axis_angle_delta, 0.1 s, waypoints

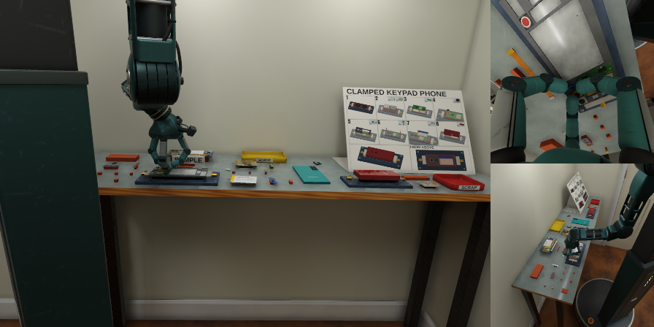R 232 252 25, 0 -1 -100, -98 18 -1, 16, tips 0 -16 136, 13 8 136, -15 9 136. Base. Camera -186 -543 296, 65 71 -28, 75 -67 3

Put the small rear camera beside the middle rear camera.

position: 0.0 0.0 0.7; rotation: 0.92 0.34 -0.21 0.1; gripper: 1.5; thumb: 0.0 0.3 0.0; index: -0.2 -0.1 0.0; middle: 0.0 0.0 0.2
base: 0.0 0.0 0.1
